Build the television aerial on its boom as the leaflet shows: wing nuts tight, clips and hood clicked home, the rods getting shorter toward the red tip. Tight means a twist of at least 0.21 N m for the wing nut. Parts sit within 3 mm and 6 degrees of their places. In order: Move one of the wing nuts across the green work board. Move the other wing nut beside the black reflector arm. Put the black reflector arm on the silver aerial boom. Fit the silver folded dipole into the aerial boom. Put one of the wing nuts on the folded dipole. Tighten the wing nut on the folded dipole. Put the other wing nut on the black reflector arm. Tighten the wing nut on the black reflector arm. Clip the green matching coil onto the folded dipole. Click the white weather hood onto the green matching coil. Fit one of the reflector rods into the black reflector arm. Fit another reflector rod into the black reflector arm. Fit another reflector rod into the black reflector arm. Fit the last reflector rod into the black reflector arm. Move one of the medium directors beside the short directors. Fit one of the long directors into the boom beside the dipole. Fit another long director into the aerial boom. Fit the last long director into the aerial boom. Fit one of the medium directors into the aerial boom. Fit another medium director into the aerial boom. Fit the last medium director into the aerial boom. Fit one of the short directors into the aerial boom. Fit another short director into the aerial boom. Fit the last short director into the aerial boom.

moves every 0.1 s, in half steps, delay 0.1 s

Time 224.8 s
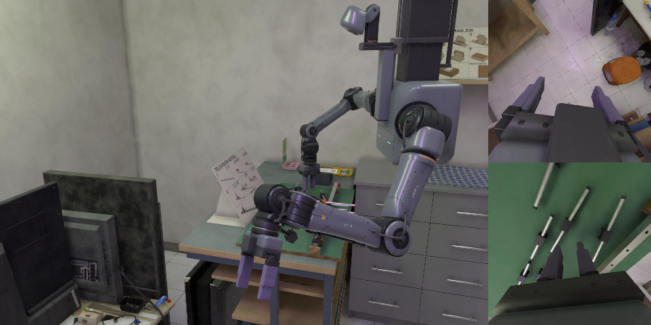C516 R577674717500600500595500532029e636564735 L501635442476588459454526585094e593624487

R456510614502566501500
R459508604502560501500
R469510580500546500500
R483514549500528500500
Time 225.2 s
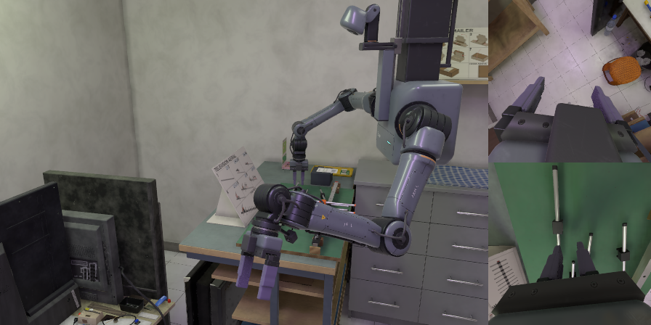C516 R567676743500600500598500482029e628566734 L501635442476588459454527585094e593624487

R493514523502514501500
R499508508
hold
hold
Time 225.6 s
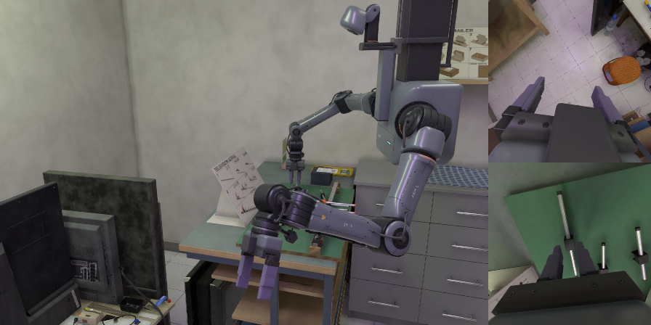C516 R565679750500600500595500468029e624567733 L501635442476588459454527585094e593624487

hold
hold
R499520502e484500498
R501536503
R500532500
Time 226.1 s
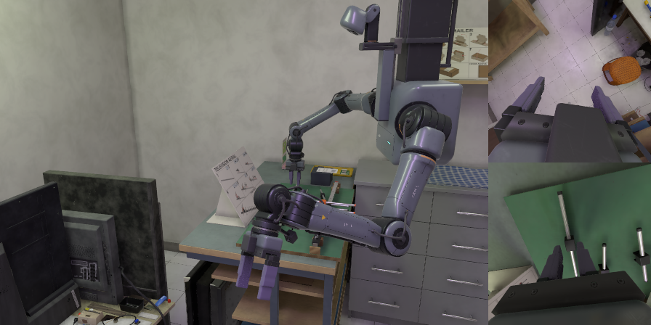C516 R565682750500600500595500468029e621568732 L501635442476588459454526585094e593624487

R503522499500500500471
R502510501
hold
hold
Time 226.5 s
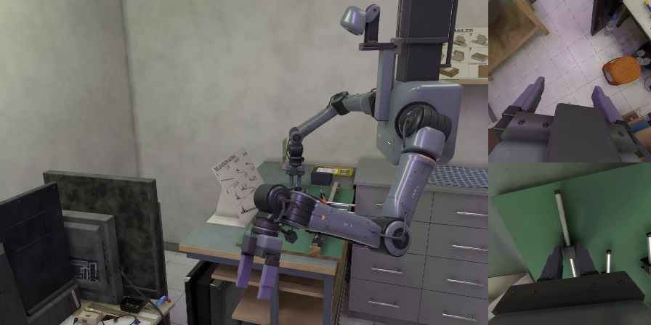C516 R565686750500600500595500468024e620569732 L501635442476588459454527585094e593624487

hold
hold
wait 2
R501478496501498498500
R507458488501492498500
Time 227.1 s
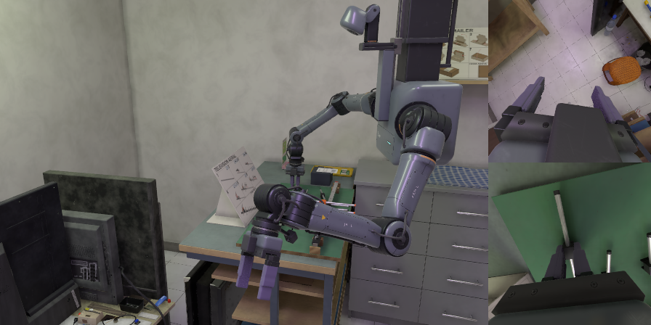C516 R565685750500600500595500468019e620569732 L501635442476588459454527585094e593624487

R525462454504468500500
R547476413507440498500
R558486390509426499500
R560488384508422501500
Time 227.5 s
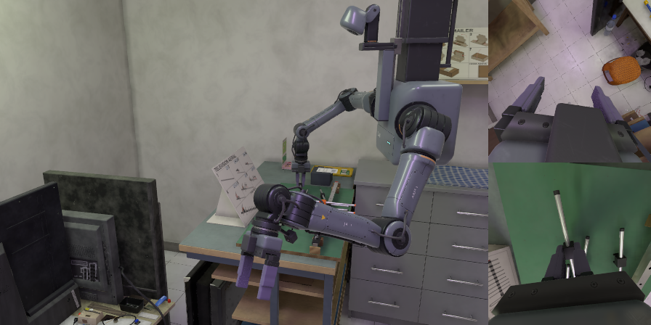C516 R572678736500600505600500500019e630565734 L501635442476588459454526585094e593624487

R561488382507420503500
R562488380507420503500
R560488380507420505500
R557488381507420505500
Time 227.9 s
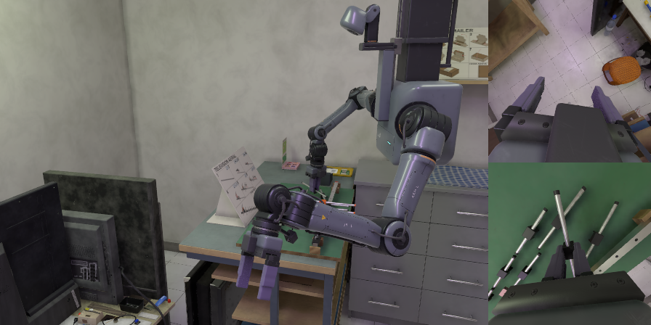C516 R586675710493599510581500558019e642563735 L501635442476588459454526585094e593624487

R555490386506424507500
R549492397503434508500
R535500428500454504500
R520508460499474502500
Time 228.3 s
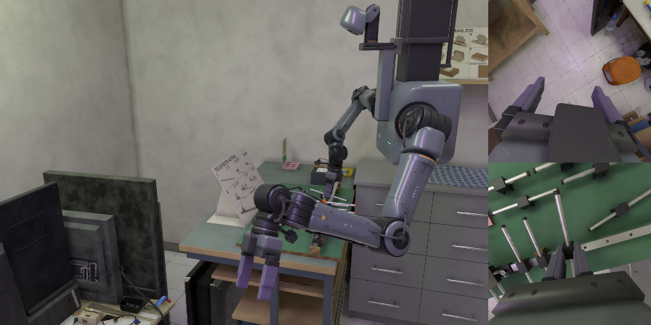C516 R597673686483598508540500592019e646563735 L501635442476588459454527585094e593624487

R506508485499488502500
hold
hold
R500500500
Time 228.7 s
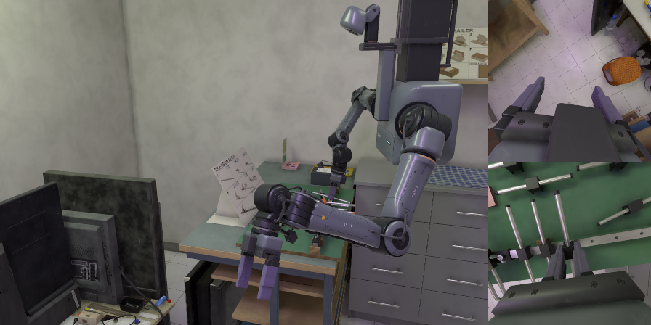C516 R599674683482598506532500595019e645564735 L501635442476588459454527585094e593624487

hold
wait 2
R500508500
R500514500
R498510499
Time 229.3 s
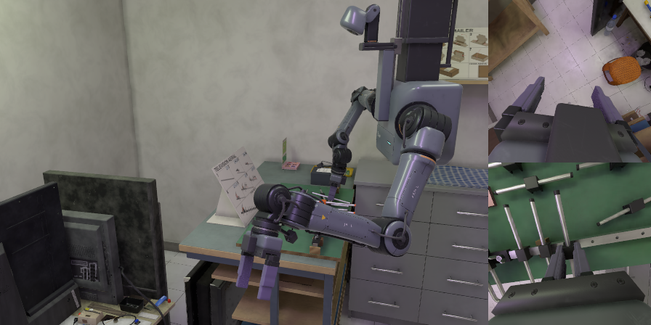C516 R599676683482598506532500595019e645564735 L501635442476588459454527585094e593624487

R494504500
R493502502497500492500
R495502502496500483500
R495504502495500481500
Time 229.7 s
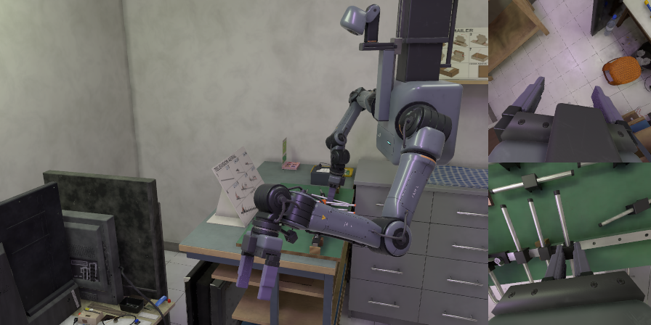C516 R598677683486599504532500595019e642565735 L501635442476588459454527585094e593624487

R497504501494500483500
R500508500496500488500
R502510501497500490500
R503512499498500493500
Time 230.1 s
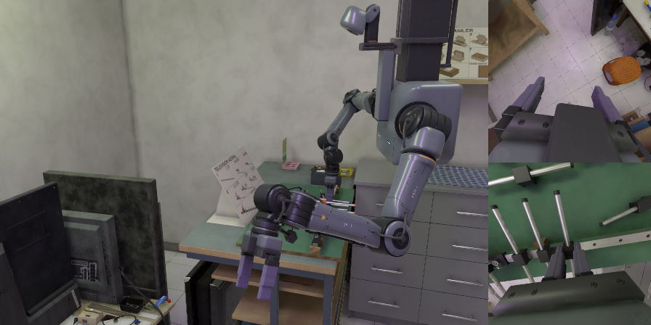C516 R598678683499600500532500595019e634567734 L501635442476588459454527585094e593624487

R503516499e483502500
R503510499
R502502501
hold
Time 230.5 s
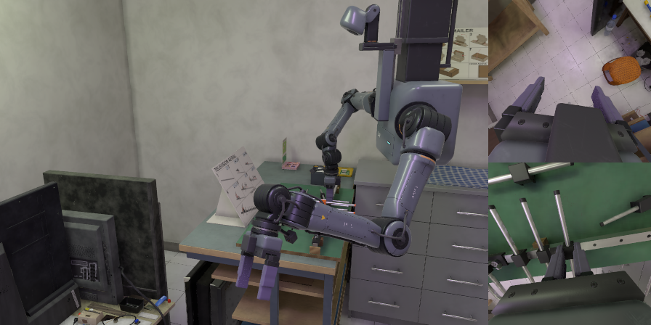C516 R598678683500600500532500595019e633567734 L501635442476588459454527585094e593624487

hold
hold
R500500500
hold
hold
hold
R500500500500500500510
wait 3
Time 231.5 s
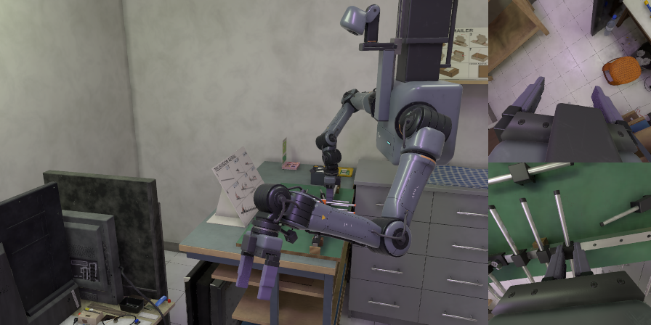C516 R598678683500600500532500595019e633567734 L501635442476588459454527585094e593624487

hold
hold
R500492500
R502474501
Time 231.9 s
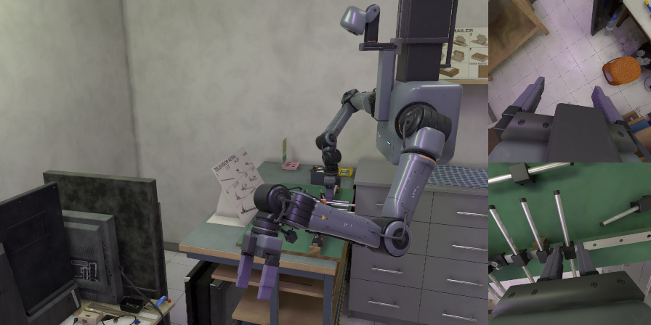C516 R598678683500600500532500595029e633567734 L501635442476588459454527585094e593624487

R501466513500512500500
R501474541500540500500
R497490568500566500500
R498504583500580500500
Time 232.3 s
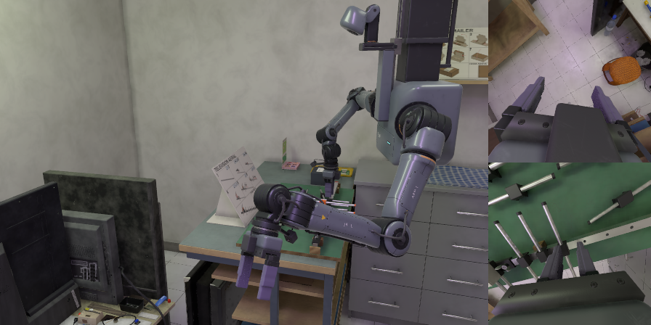C516 R598672689500600500551500586029e640564735 L501635442476588459454526585094e593624487

R498512587500584500500
R497516589500586500500
R496514587500584500500
R497512578500576500500e521500495
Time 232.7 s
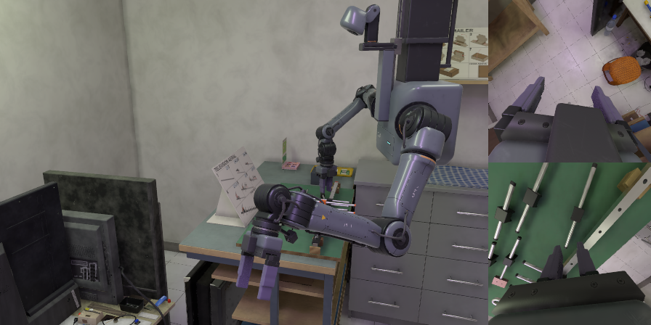C516 R597675709500600500593500537029e651561734 L501635442476588459454526585094e593624487

R499514564500562500500e512504496
R498516542502540501500e502502501
R498516521502520501500e493500502
R500510506500508500500e494502500
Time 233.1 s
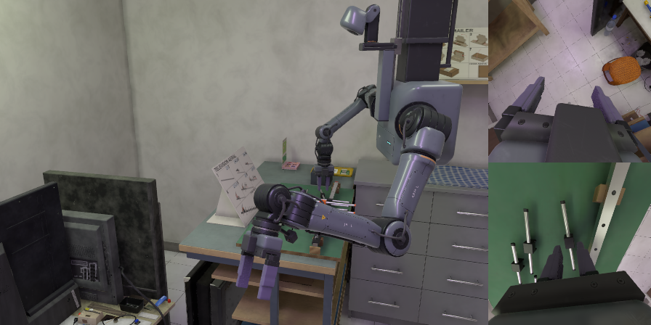C516 R597678721500600500600500497029e653561734 L501635442476588459454526585094e593624487

Re498502499
R500500500
hold
hold
R500518500
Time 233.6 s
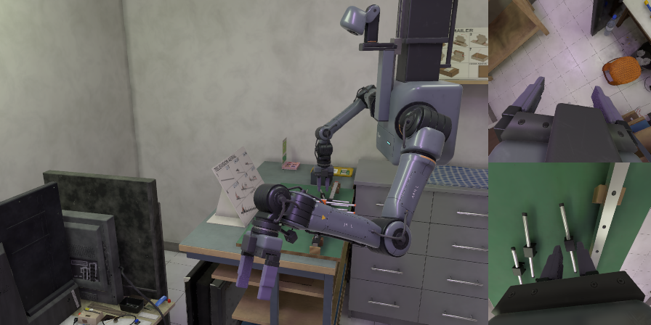C516 R597679721500600500600500495029e653562734 L501635442476588459454527585094e593624487

R501536503
R499534502500498500500
R500522500500498500471
hold
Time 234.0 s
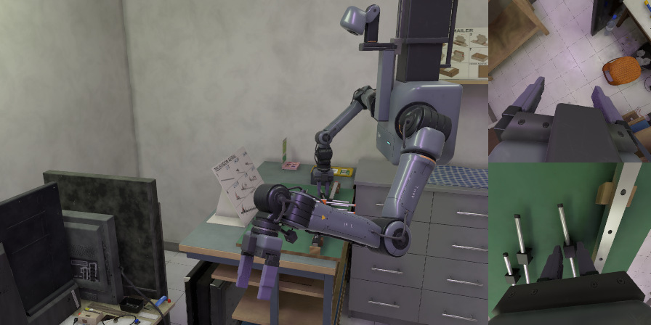C516 R597685722500600500600500496029e649563734 L501635442476588459454527585094e593624487

hold
hold
hold
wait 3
R500480500
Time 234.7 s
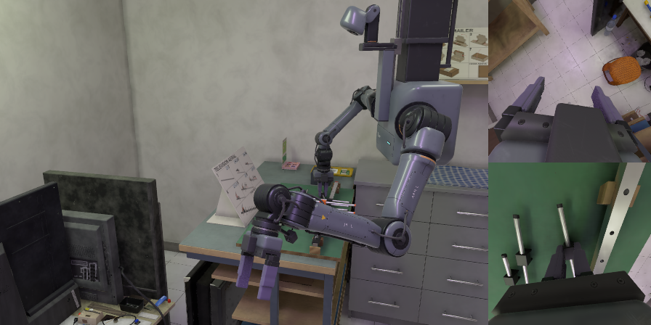C516 R597686722500600500600500496019e648563734 L501635442476588459454527585094e593624487

R501458496500496500500
R505450481504472500500
R511454461509446499500
R512470447512428503500
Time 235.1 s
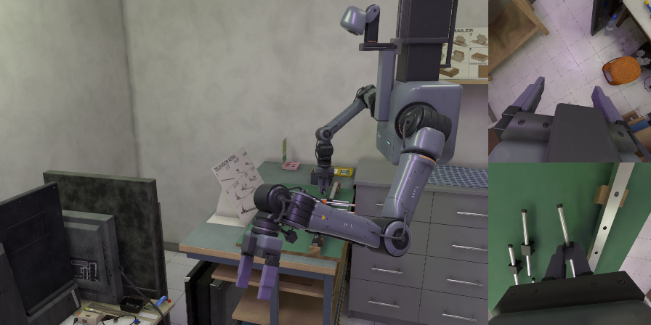C516 R598677719499600502599500511019e654561734 L501635442476588459454526585094e593624487

R513486439511416504500e515500495
R514494437510414506500e518502498
R512494436510414508500
R513494440507420509500
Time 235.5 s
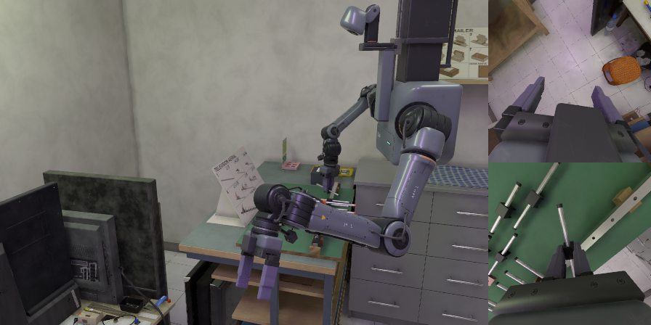C516 R600674707493599508579500562019e657561733 L501635442476588459454526585094e593624487

R510494448505430509500
R506502462504452506500
R502510477500472504500
R499508491499486502500
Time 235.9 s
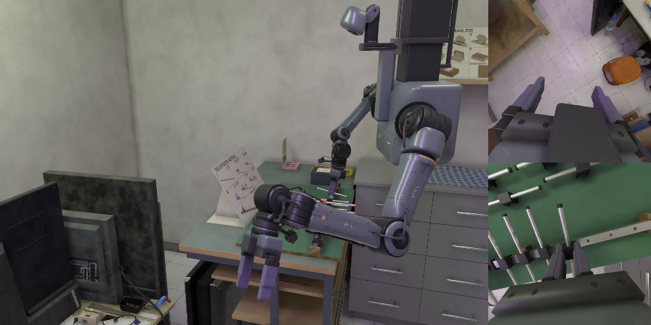C516 R602673695483598507536499593019e659559733 L501635442476588459454527585094e593624487

R503504499
hold
hold
R498500499
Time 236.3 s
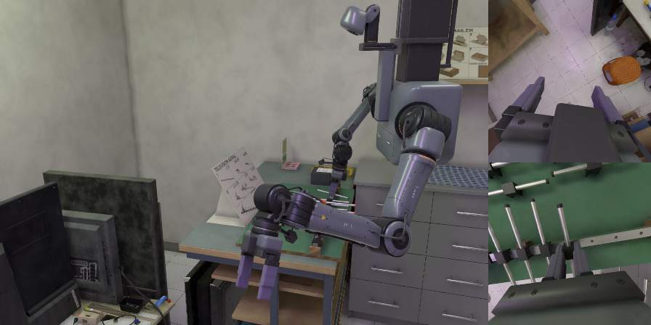C516 R603674695482598506532500595019e659559733 L501635442476588459454527585094e593624487

hold
hold
hold
R500506500
R498512499
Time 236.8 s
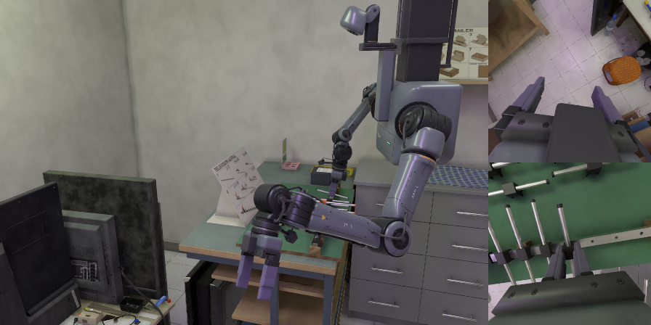C516 R603674694482598506532500595019e659559733 L501635442476588459454527585094e593624487

R494510500
R493504502
R493502502497500492500
R493502502494500487500
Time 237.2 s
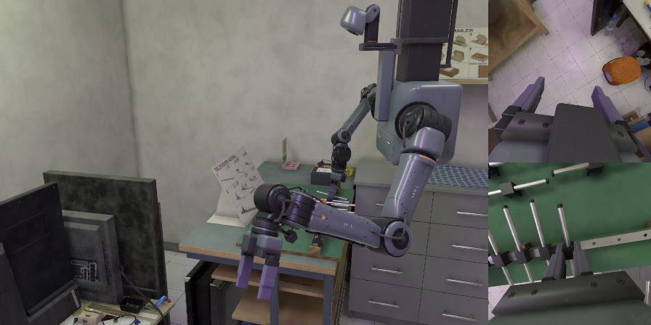C516 R602676694483598506532500595019e656560733 L501635442476588459454527585094e593624487

R495504502496500483500
R495506502495500485500
R497508501496500488500
R499510502497500490500
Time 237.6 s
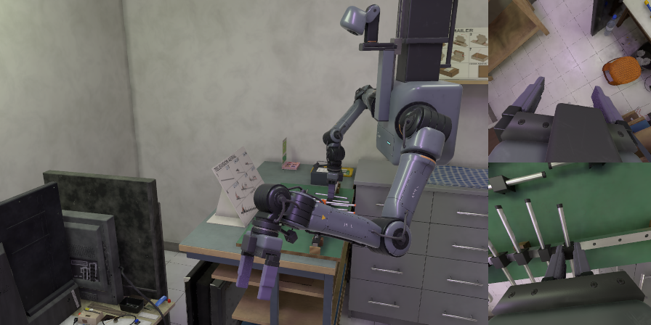C516 R601677695497600501532500595019e647563734 L501635442476588459454527585094e593624487

R500514500
R500514500
R500508500
R500502500
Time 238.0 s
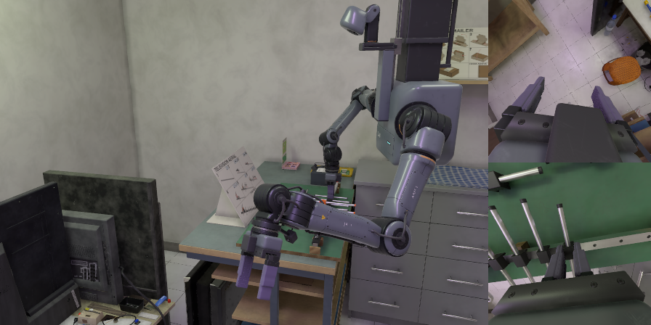C516 R601678695500600500532500595019e645563735 L501635442476588459454526585094e593624487

R500500500
hold
hold
R498500499500500500510
hold
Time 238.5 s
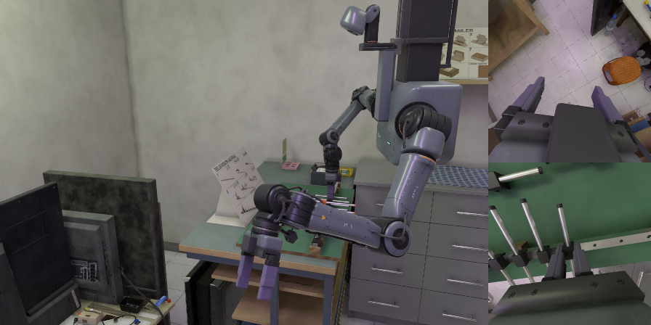C516 R601678695500600500532500595019e646563735 L501635442476588459454527585094e593624487

hold
hold
hold
hold
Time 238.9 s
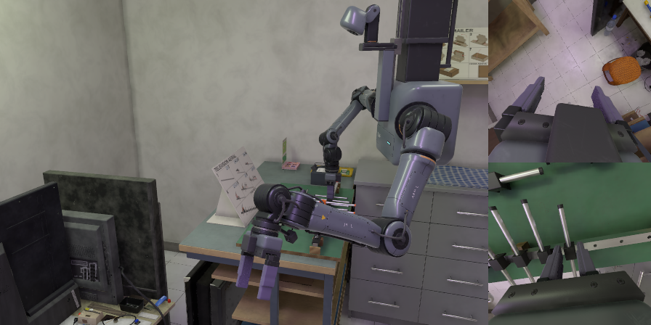C516 R601678695500600500532500595029e645563735 L501635442476588459454527585094e593624487

R499488502500498500500
R499464504500494500500
R485460516500474500500
R464480537500440500500
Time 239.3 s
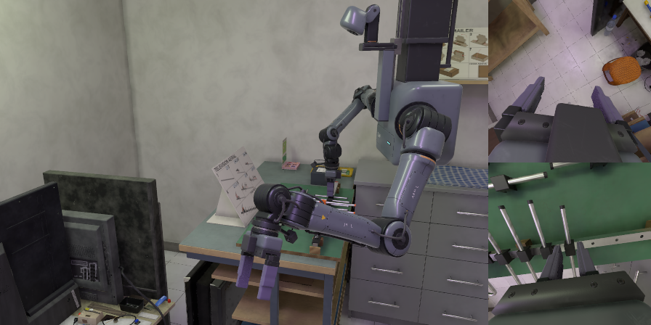C516 R601673695500600500528500596029e648562734 L501635442476588459454527585094e593624487

R447500552500416500500
R443510559500406500500
R442514561500402500500
R442514561502402501500
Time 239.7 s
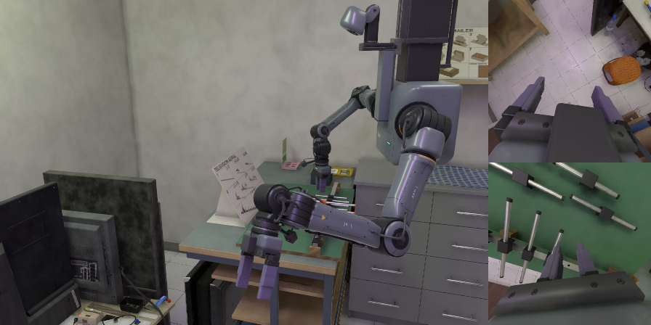C516 R589673707500600500464500593029e645562735 L501635442476588459454527585094e593624487

R443514559502404501500
R444512555500408500500
R455514545500426500500
R471516530502452501500
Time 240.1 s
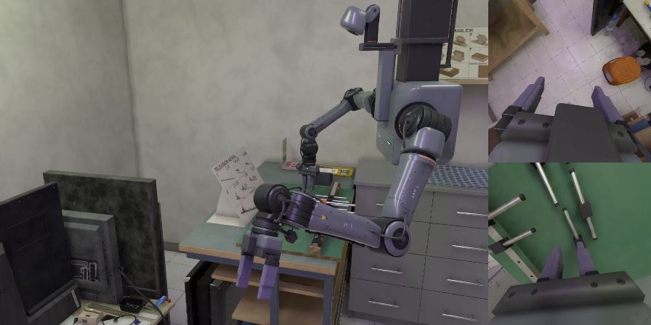C516 R576677721500600500410500543029e635565735 L501635442476588459454527585094e593624487

R488516515500474500500e480500501
R498508506500490500500
R497500501
hold
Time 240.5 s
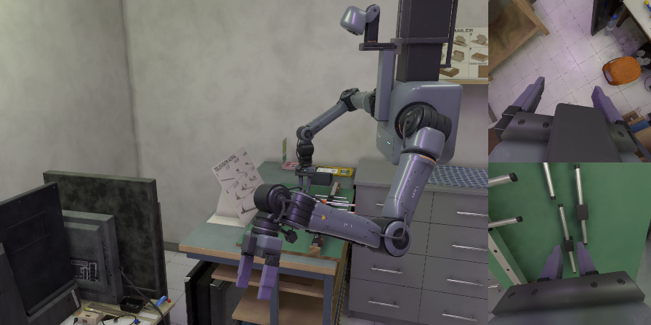C516 R574679723500600500405500532029e632565734 L501635442476588459454527585094e593624487

hold
hold
R500520500
R503536499
R503532499
